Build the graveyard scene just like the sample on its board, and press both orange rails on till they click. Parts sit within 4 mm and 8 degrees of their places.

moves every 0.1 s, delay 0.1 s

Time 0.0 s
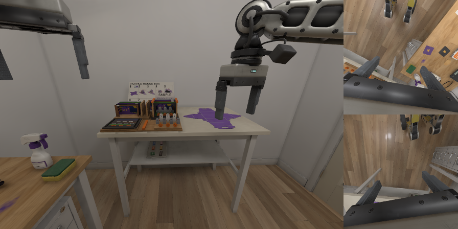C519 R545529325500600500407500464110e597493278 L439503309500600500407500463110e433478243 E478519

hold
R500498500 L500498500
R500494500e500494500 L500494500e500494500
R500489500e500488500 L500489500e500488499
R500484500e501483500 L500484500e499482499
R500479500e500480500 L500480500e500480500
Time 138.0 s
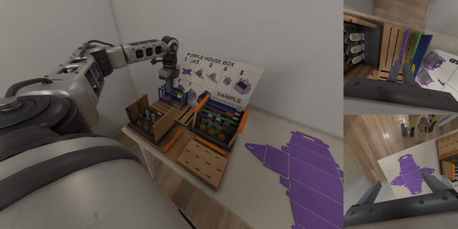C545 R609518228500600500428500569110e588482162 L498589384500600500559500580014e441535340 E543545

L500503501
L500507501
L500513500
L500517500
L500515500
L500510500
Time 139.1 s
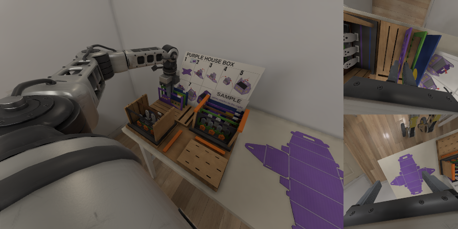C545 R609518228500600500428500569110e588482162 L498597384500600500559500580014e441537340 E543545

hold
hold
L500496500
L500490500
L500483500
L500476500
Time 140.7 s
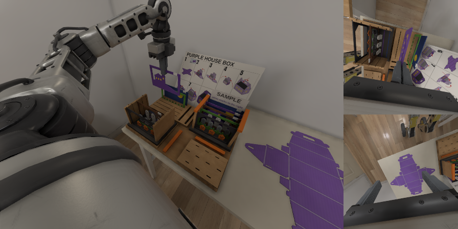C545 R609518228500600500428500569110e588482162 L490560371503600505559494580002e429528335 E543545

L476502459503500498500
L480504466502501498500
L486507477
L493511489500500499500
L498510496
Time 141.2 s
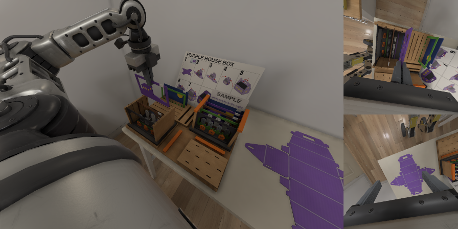C545 R609518228500600500428500569110e588482162 L478562352507599510560487579002e410530323 E543545

L499505499
L500501500
hold
hold
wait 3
L500503500
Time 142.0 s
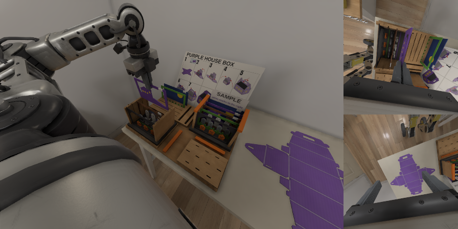C545 R609518228500600500428500569110e588482162 L477564351508599510559487579002e408530321 E543545

L500505500500500501500
L499504500
hold
L499501499
L499501498
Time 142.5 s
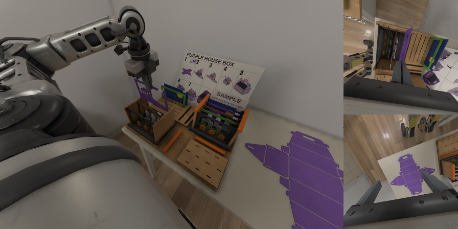C545 R609518228500600500428500569110e588482162 L477566351507599511560487579002e408530321 E543545

L499501498
L499501499498499500500
L501502501497500502500
L503503503496500503500
L503502503497500503500
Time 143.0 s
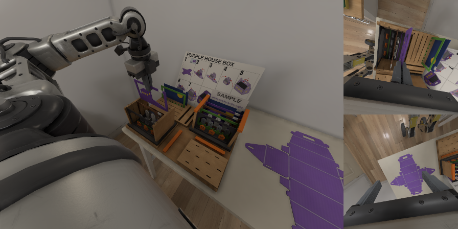C545 R609518228500600500428500569110e588482162 L478566351505600508559491580002e409530322 E543545

hold
L500500500500500500500
hold
L500500501
L501503503498500501500
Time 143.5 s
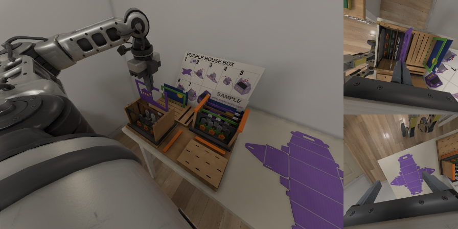C545 R609518228500600500428500569110e588482162 L478567351504600506560493580002e411530324 E543545

L502508504496500503500
L503517503496500503500
L502526502498500502500
L501534501
L500538500
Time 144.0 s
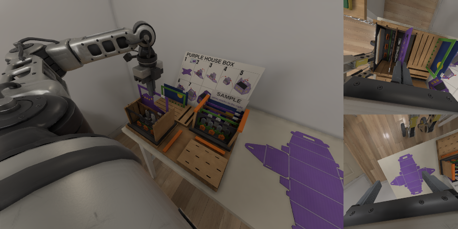C545 R609518228500600500428500569110e588482162 L479576353499600500560500580002e413531326 E543545

L500536500
L500529500
L500521500
L500514500
L500507500
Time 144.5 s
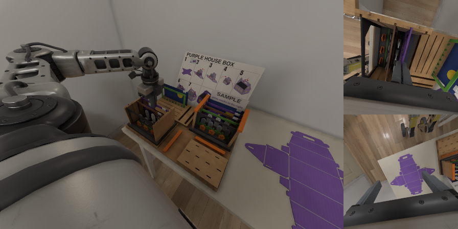C545 R609518228500600500428500569110e588482162 L479592353500600501560500580002e413532325 E543545

hold
hold
L500500500499500500512
hold
hold
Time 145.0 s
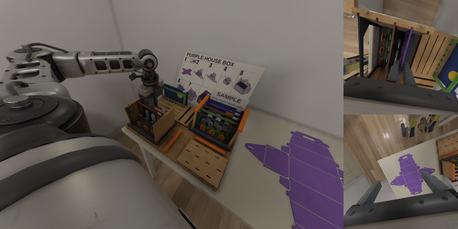C545 R609518228500600500428500569110e588482162 L479593353500600500560500580014e413532325 E543545

hold
L500496500
L500490500
L500482500
L500475501
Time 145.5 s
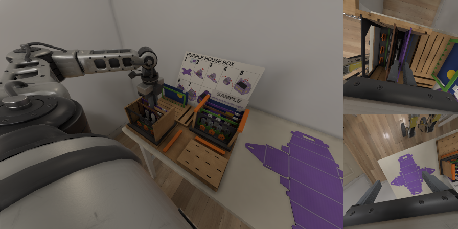C545 R609518228500600500428500569110e588482162 L479590353500600500560500580014e413532325 E543545

L504477507
L511488517
L519498529
L525504539
L528506545
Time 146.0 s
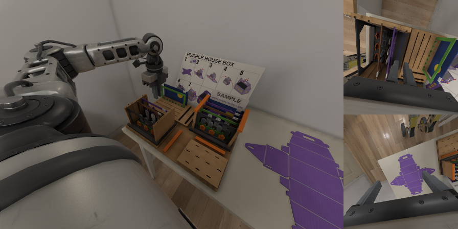C545 R609518228500600500428500569110e588482162 L485583362500600499560501580014e418533330 E543545

L529506547501500500500
L528506545
L526506541e544501515
L520508532e537499511
L512510520
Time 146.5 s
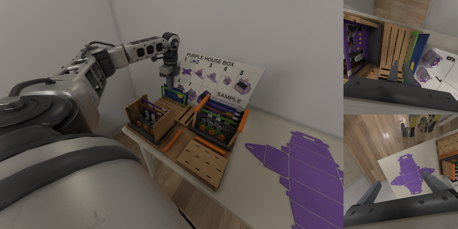C545 R609518228500600500428500569110e588482162 L500586386500600499560501580014e442536340 E543545

L505508510
hold
L500501501
hold
hold
L500504500
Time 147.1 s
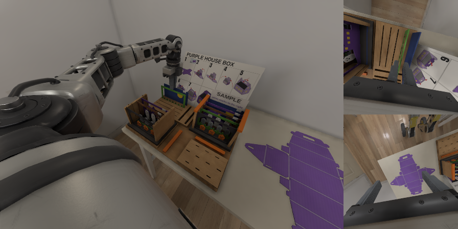C545 R609518228500600500428500569110e588482162 L502589390500600500560500580014e448536342 E543545

L500508500
L500513500
L500517500
L500515500
L500509500
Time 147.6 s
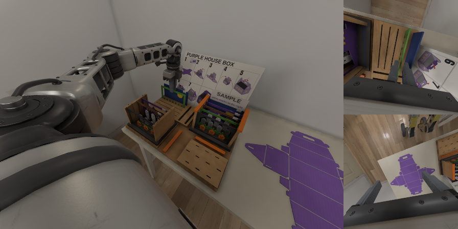C545 R609518228500600500428500569110e588482162 L502594390500600500560500580014e448538341 E543545

L500505500
hold
L500500500
L500499500500500500486
hold
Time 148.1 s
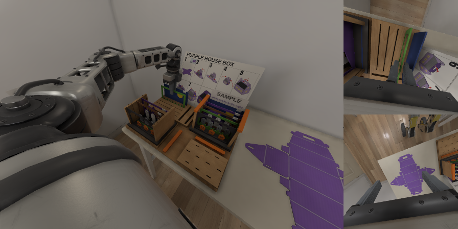C545 R609518228500600500428500569110e588482162 L502597390500600500560500580014e448539341 E543545

hold
hold
L500499500
L500495500
L500489500
L500481500
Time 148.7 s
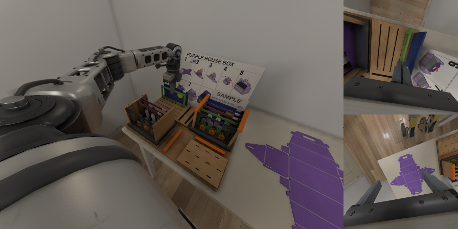C545 R609518228500600500428500569110e588482162 L502596390500600500560500580002e448539341 E543545

L500474500
L500465500
L500457500
L500453499
L500453498
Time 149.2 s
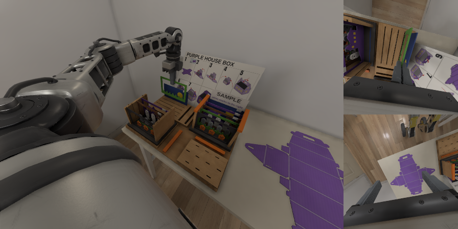C545 R609518228500600500428500569110e588482162 L502580390500600500560500580002e449533342 E543545

L495460492
L489470483499500501500
L481483472498500502500
L476493463497500502500
L473499458497500502500
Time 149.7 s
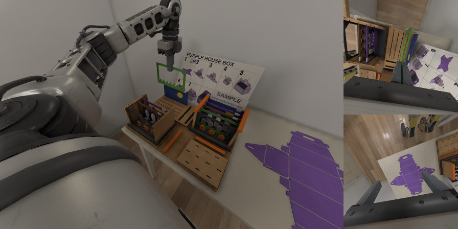C545 R609518228500600500428500569110e588482162 L497561382499600499560501580002e443527341 E543545

L472501457497500502500
L472501457496500502500
L472501457496500502500
L473501457496500502500
L474501459
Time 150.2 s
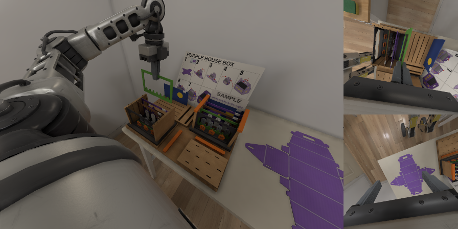C545 R609518228500600500428500569110e588482162 L482560359495600495559507580002e423529333 E543545

L478503465497500501500
L483506474
L491509485498500501500
L497511494
L499508499
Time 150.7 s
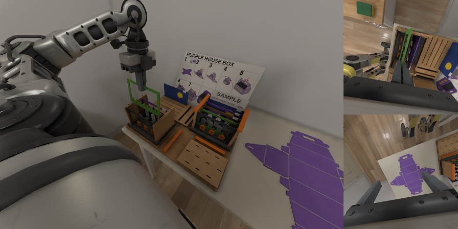C545 R609518228500600500428500569110e588482162 L472563343493599491559511580002e411530324 E543545

hold
L500500500
hold
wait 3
L500502500
L500504501
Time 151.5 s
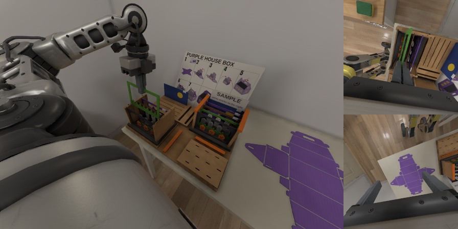C545 R609518228500600500428500569110e588482162 L471565343493599491559512580002e410530323 E543545

L500504501
L501502501
L501500501
L501500502
L501500502
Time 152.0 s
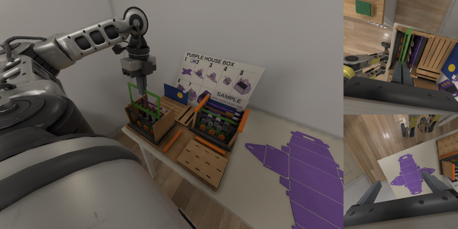C545 R609518228500600500428500569110e588482162 L472566343493599490559512580002e410530323 E543545

hold
L499501499503500498500
L498503497505500497500
L498502497
L499501499501500499500
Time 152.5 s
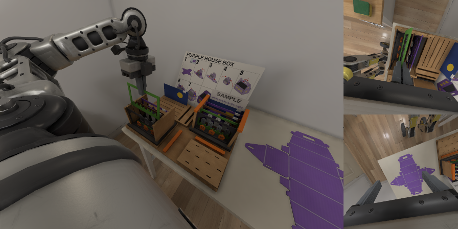C545 R609518228500600500428500569110e588482162 L471567343495600494559508580002e409530322 E543545

L500500500
hold
hold
L499503498502500498500
L498508496504500497500
L497517496504500497500
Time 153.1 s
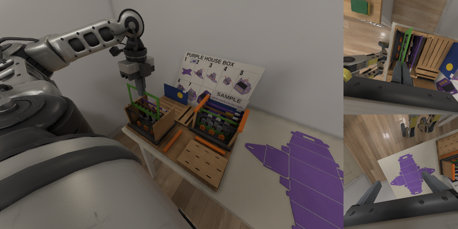C545 R609518228500600500428500569110e588482162 L471567342497600496559506580002e407530320 E543545

L498527498503500498500
L499534499
L500538499e496503497
L500535500
L500529500
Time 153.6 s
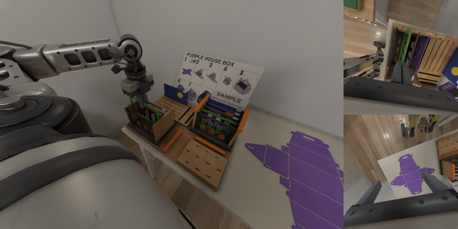C545 R609518228500600500428500569110e588482162 L470582341500600500559500580002e403530315 E543545

L499522500
L500514500
L500506500
L500502500
hold
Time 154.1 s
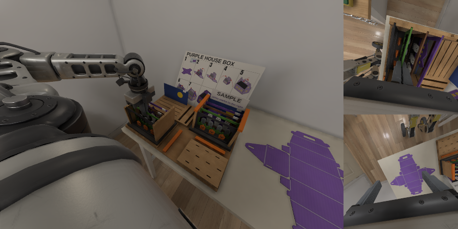C545 R609517228500600500428500569110e588481162 L470592341500600500559500580002e403530315 E543545

hold
L500500500500500500512
hold
hold
hold
L500496500
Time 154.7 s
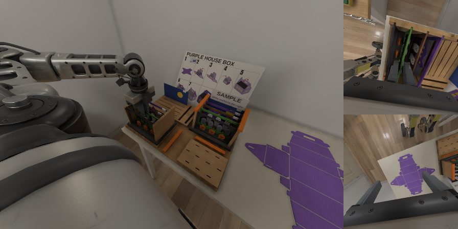C545 R609517228500600500428500569110e588481162 L470592341500600500559500580014e403530315 E543545

L500490500
L500483500
L500475500
L504477506
L511487516
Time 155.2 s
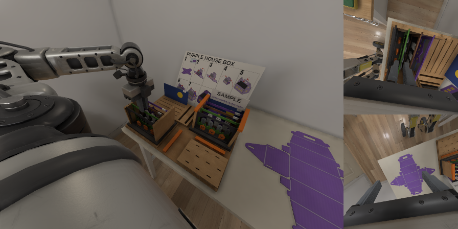C545 R609517228500600500428500569110e588482162 L470584341500600500559500580014e403529315 E543545

L518496527
L524501537
L528504543e534504531
L530504545e536501529
L530504545e538502526
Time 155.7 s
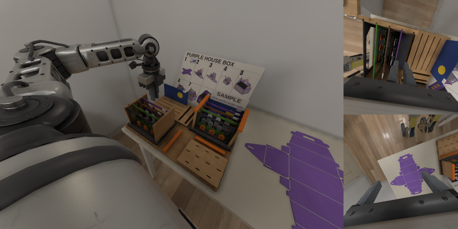C545 R609518228500600500428500569110e588482162 L482583359500600499559501580014e415532327 E543545

L530505545e540503523
L529504545
L529504545
L528504543
L526505540
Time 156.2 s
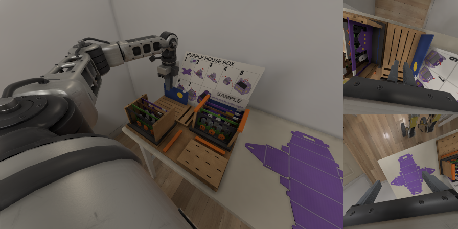C545 R609518228500600500428500569110e588482162 L499585383500600499559501580014e439533339 E543545

L520506532
L512508519
L505508509
hold
L500501501
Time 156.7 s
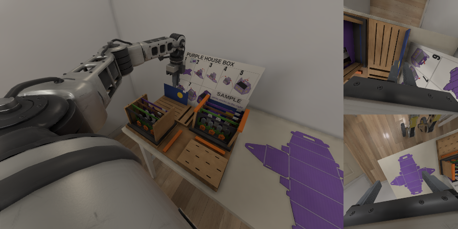C545 R609518228500600500428500569110e588482162 L506589395500600500559500580014e457535343 E543545

hold
hold
L500503500
L500508500
L500514500
L500517500
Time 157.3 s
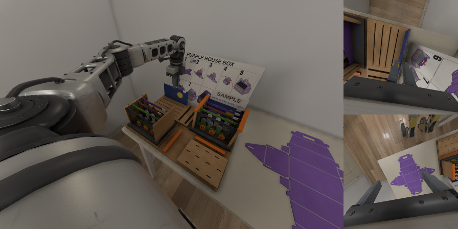C545 R609518228500600500428500569110e588482162 L506591395500600500559500580014e457535343 E543545

L500514500
L500510500
hold
L500501501
L500500501500500500486
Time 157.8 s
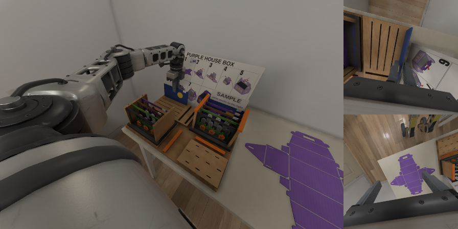C545 R609518228500600500428500569110e588482162 L506597395500600500559500580014e457538342 E543545

hold
hold
hold
L500499500
L500494500
L500487500
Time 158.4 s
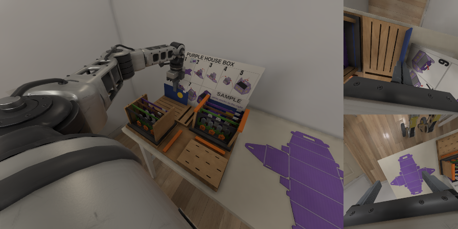C545 R609518228500600500428500569110e588482162 L506597395500600500560500580002e457538342 E543545

L500480500
L500474500
L500465500
L500456499
L500451499
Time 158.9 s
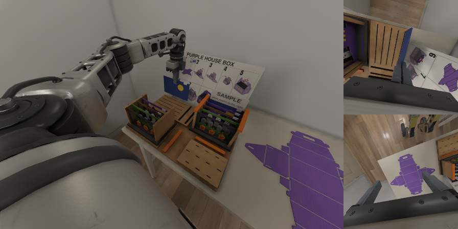C545 R609518228500600500428500569110e588482162 L506582395500600500559500580002e457533343 E543545

L499452498
L494460491501500499500
L489471481
L481485470502500499500
L476495463503500498500
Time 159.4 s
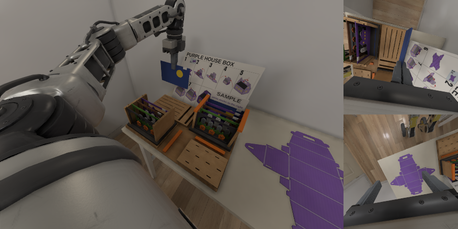C545 R609518228500600500428500569110e588482162 L503561389501600502560498580002e453525342 E543545

L473500459502500497500e447503485
L473501457502500497500
L474501457502500498500
L475501459502500498500
L479503465502501498500
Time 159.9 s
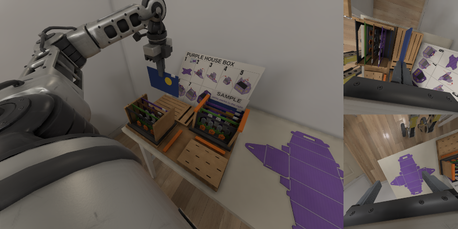C545 R609517228500600500428500569110e588482162 L488560367505599508559490580002e425527334 E543545

L484506473
L491509485500500499500
L496511494
L499508498
hold
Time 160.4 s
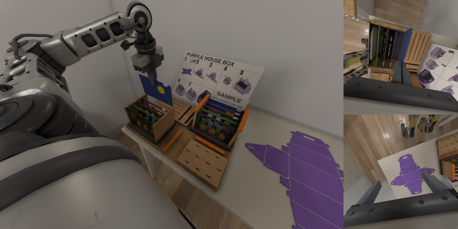C545 R609517228500600500428500569110e588482162 L482564357508599510559487580002e413529326 E543545

hold
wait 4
L500502501
L499505501500500501500
hold
hold
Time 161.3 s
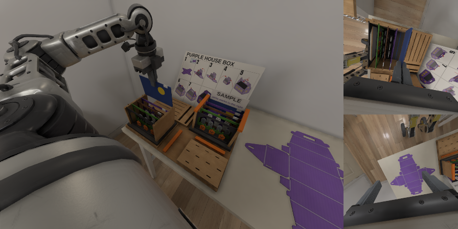C545 R609517228500600500428500569110e588482162 L482565357507599510559488580002e413529326 E543545

L499501499
L499501498
L499501498
L499501499
L501501501497500502500
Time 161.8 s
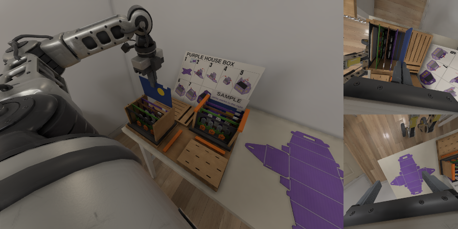C545 R609518228500600500428500569110e588482162 L482566357507599510559488580002e413529325 E543545

L503502503495500503500
L502502503496500503500
L501501501499500501500
L500500500
hold
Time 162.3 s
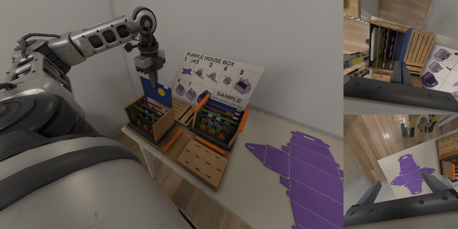C545 R609518228500600500428500569110e588482162 L482566358504600505560494580002e416529328 E543545

hold
hold
L501503502498500502500
L503508504496500503500
L503517504496500503500
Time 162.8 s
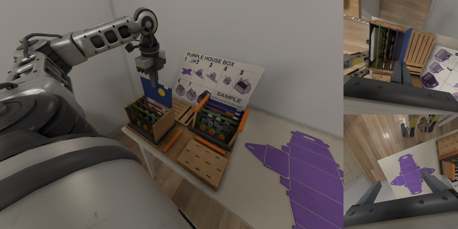C545 R609517228500600500428500569110e588482162 L483567358502600503560496580002e417529328 E543545

L502526502498500502500
L501534501
L500538501
L500535500
L500530500
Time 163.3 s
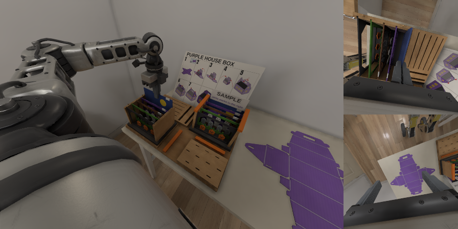C545 R609517228500600500428500569110e588482162 L483584359499600500559500580002e418531329 E543545

L500522500
L500514500
L500506500
hold
hold
